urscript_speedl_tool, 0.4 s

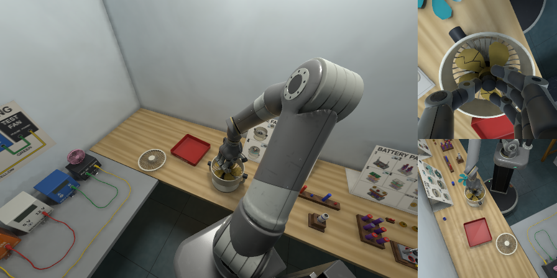R 105 733 516, -5 100 -3, -86 -5 -51, 24, tips 0 -22 175, 30 15 176, 0 26 179, -30 16 177. Base. Head -27 46. Camera 890, 0 72 70, 100 0 0

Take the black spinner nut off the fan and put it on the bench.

speedl(in_tool([0.000, 0.001, -0.031, -0.01, 0.06, -0.80]), a=5)
rq_move(239)
set_thumb([0.000, 0.000, 0.000])
set_index([0.000, 0.000, 0.000])
set_middle([0.000, 0.000, 0.000])
set_ring([0.000, 0.000, 0.000])
set_base([0.000, 0.000, 0.000])
set_head([0.00, 0.00])
